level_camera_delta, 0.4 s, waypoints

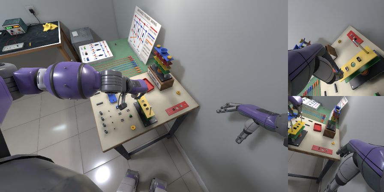R 322 405 154, -17 98 -3, -16 0 99, 96, tips 15 -12 123, 21 106 124, 4 106 125, -13 107 122. L -27 460 326, -11 97 23, -89 1 -46, 1, tips 20 -35 124, 16 -58 125, 6 -45 62, -10 -43 55. Base. Camera 606, 0 82 58, 100 0 0

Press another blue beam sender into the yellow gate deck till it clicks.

R500500500t500500500i500500500r500500500 L416511478499500500499t499484495i503517493m500500501r500500500 B500500500
